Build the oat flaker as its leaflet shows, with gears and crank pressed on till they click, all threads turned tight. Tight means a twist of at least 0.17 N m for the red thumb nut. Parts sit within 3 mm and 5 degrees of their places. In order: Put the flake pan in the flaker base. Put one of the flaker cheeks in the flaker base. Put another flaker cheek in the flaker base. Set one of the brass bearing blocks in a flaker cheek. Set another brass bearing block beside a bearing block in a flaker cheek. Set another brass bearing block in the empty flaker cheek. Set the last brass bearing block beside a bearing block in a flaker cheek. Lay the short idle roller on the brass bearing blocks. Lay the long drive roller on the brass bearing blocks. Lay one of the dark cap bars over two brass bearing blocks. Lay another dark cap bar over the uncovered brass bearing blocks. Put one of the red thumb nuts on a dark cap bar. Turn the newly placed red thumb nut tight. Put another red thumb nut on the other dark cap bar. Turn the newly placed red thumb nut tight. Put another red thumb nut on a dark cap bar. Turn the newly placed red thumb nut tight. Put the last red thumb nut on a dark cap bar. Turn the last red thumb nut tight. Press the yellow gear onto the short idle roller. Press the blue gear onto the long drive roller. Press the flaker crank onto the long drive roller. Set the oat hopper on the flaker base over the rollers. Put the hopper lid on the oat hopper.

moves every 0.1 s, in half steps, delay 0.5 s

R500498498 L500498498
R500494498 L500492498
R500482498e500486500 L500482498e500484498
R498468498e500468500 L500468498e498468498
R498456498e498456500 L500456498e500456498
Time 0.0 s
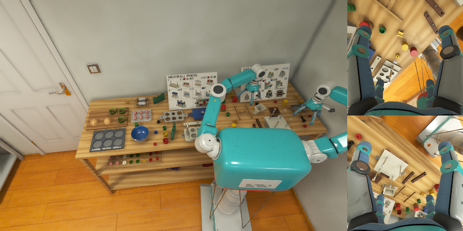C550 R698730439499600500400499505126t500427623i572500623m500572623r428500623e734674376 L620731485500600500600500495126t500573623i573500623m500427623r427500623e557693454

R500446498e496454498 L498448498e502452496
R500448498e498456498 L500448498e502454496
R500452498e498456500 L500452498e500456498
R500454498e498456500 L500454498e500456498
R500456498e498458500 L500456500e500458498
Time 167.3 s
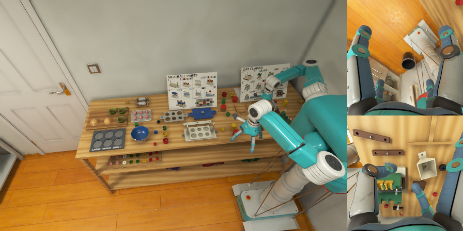C550 R657759491500600500565500576040t500473623i595500610m500527623r404500608e725695516 L582699377500600499491501600126t500573623i573500623m500427623r427500623e622659320

R599518539499522498500e558558382
R599520539499522498500e539544395
R599518539499520498500e523542405
R599518539500520500500e508548414
R599518539500520500500e498546429
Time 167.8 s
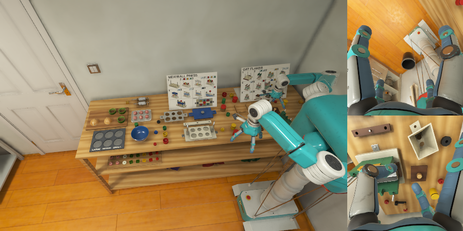C550 R678763500499600500576501565040t500473623i595500610m500527623r404500608e751707492 L582699377500600499491501600126t500573623i573500623m500427623r427500623e622659320

R596518538499520498500e492540448
R597518540499522498500e494526466
R597520540500522500500e499512479
R597518540502520499500e493514487
R597518540502520499500e493510498
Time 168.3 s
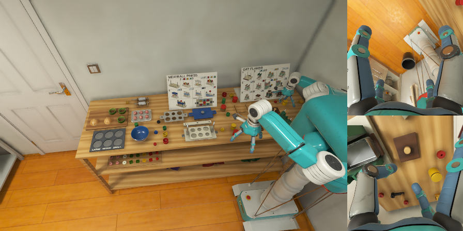C550 R705768511499600500587501549040t500473623i595500610m500527623r404500608e760721464 L582699377500600499491501600126t500573623i573500623m500427623r427500623e622659320

R597518540500520500500e497502510
R595518540499520498500e490510520
R588520539501520497500e490508525
R580522533502518499500e495498527
R564524526500512500500
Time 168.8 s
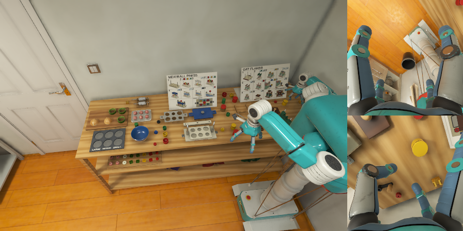C550 R732774522499600500595501531040t500473623i595500610m500527623r404500608e758728455 L582699377500600499491501600126t500573623i573500623m500427623r427500623e622659320

R545526518500508500500
R522522509
R508514504501502497500
R501506502
hold
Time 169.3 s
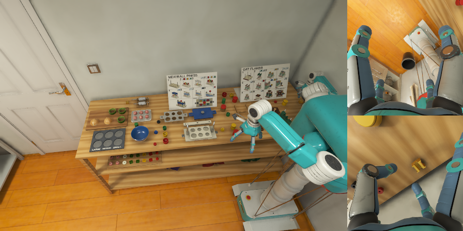C550 R757780533499600500599501512040t500473623i595500610m500527623r404500608e757728460 L581699377500600499491501600126t500573623i573500623m500427623r427500623e622659320

hold
R502500499
R502508499
R503520501
R504532505
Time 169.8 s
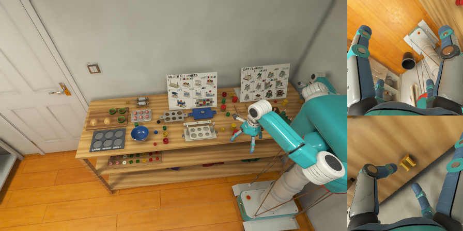C550 R764786535500600500600500508040t500473623i595500610m500527623r404500608e756729463 L581699377500600499491501600126t500573623i573500623m500427623r427500623e622659320

R505540507500502500500
R502540506
R501534502
R500522500
R502512499
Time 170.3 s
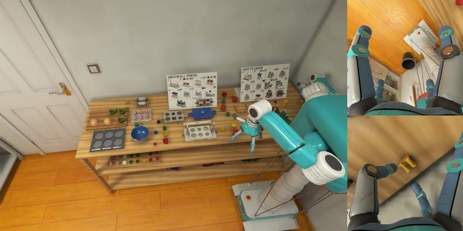C550 R764788535500600500600500508040t500473623i595500610m500527623r404500608e755730464 L581699377500600499491501600126t500573623i573500623m500427623r427500623e622659320

hold
hold
hold
R500498500t500505500m500496500
hold
